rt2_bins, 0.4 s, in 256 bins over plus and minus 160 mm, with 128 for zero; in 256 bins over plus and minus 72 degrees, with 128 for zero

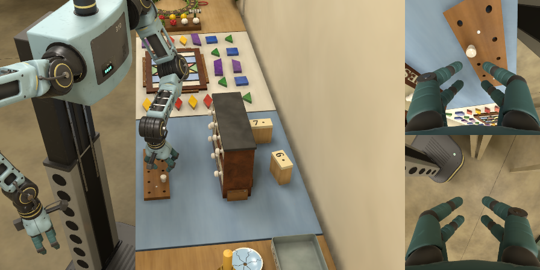R 84 -421 139, 7 7 -99, 72 -70 0, 30, tips 18 -23 131, 19 23 131, -19 23 131, -19 -23 131. L 233 33 86, -2 30 -95, -100 -6 0, 32, tips 18 24 131, 19 -24 131, -19 -24 131, -19 24 131. Base. Camera 778 -1050 1215, -26 72 -64, 94 34 0

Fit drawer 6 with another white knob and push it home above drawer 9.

0 129 128 128 128 128 128 187 128 128 128 128 128 128 128 128 128 128 128 128 129 128 128 128 128 128 183 128 128 128 128 128 128 128 128 128 128 128 128 128 128 128
